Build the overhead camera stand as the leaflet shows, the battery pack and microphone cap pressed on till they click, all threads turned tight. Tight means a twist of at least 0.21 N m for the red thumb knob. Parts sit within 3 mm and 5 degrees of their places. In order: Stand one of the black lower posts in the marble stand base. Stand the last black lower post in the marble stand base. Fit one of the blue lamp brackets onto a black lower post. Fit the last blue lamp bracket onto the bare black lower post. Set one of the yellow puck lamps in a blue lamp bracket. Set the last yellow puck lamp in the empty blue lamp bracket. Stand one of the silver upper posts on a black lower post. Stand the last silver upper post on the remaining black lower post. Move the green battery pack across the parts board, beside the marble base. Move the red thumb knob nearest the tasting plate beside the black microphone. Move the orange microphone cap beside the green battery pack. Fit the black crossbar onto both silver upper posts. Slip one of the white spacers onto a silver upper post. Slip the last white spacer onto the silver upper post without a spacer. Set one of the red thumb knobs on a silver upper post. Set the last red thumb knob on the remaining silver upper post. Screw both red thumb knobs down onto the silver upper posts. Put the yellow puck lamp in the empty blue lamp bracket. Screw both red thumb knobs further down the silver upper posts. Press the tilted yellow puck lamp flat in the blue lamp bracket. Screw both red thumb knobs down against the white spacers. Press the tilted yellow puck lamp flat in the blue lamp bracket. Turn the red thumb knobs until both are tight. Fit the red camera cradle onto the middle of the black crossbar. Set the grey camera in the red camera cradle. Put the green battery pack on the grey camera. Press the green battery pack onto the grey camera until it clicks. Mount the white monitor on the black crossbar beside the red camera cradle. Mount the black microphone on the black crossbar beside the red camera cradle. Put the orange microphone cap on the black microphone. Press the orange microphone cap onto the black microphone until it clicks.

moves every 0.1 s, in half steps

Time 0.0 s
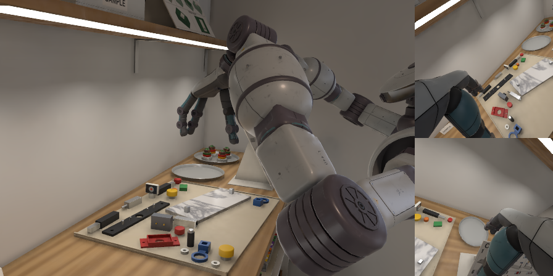C511 R544550635501600500423501564119t521486652i530630654m506630655e660543663 L500542488500600500577501436119t521514652i530370654m506370654e540556380

hold
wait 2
R500502500e502496500 L500502500e500502500
Re504492499 Le500502500
Re504492499 Le500500500
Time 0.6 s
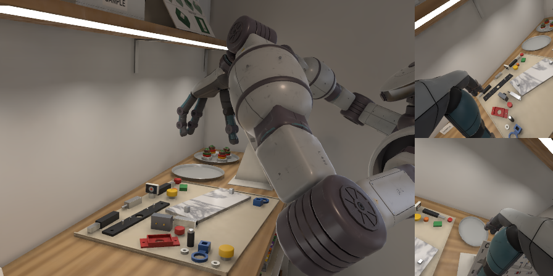C511 R544550636501600500424501564119t521486652i530630654m506630655e661542663 L500543488499600500577501436119t521514652i530370654m506370654e540556380

Re504492499 Le500500500
Re506490499 Le498500500
Re506490501 Le500502502
Re508486498 Le500500500
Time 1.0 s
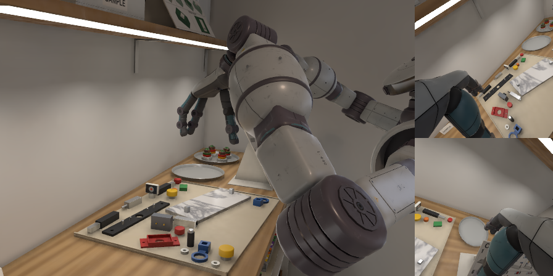C511 R544550635501600500423501564119t521486652i530630654m506630655e662540663 L500542488499600500577501436119t521514652i530370654m506370654e540556380

R500502500e508484498 L500502500e500500502
Re510482500 Le502500502
Re510482500 Le501502504
Re510482500 Le501504504
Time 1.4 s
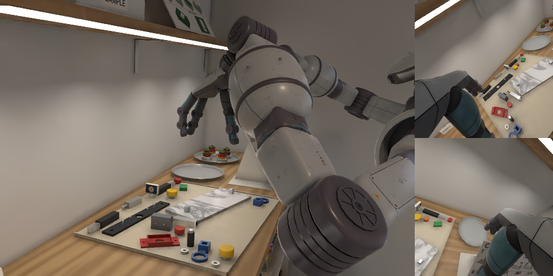C511 R544551635501600500423501564119t521486652i530630654m506630655e664536663 L500543488500600500577501436119t521514652i530370654m506370654e541556380

Re510480500 L500502500e503504504
R500502500e510478498 Le503504504
R500502500e510480498 Le503504504
Re508484498 Le503504504
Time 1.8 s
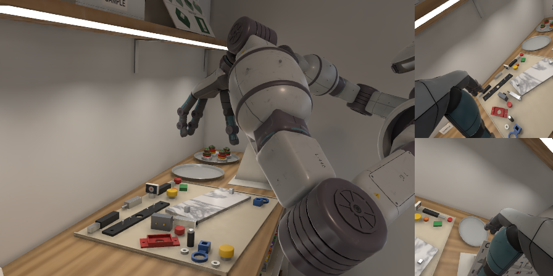C511 R544551635501600500424501564119t521486652i530630654m506630655e666532663 L500543488499600500577501436119t521514652i530370654m506370654e541557381

Re506484499 Le505502503
R500502500e508482498 Le505502505
Re508480498 Le507502505
Re508478498 Le509502504
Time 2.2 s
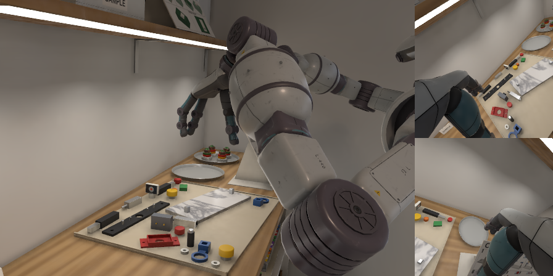C511 R544551636501600500423501564119t521486652i530630654m506630655e667528663 L500543488499600500577501436119t521514652i530370654m506370654e542558382

Re509476496 L500502500e509502504
Re509476496 Le511502504
Re509476496 Le511500504
Re507476496 L500500500e511498504
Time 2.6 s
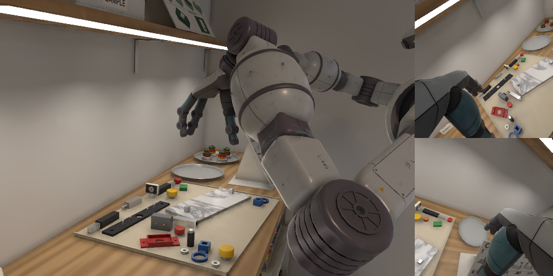C511 R544551635501600500423501564119t521486652i530630654m506630655e669523662 L500543488500600501577501436119t521514652i530370654m506370654e544558383

Re507478496 Le513498504
Re509476494 Le515496503
Re509472494 L502500500e517496505
Re509470492 Le517494503
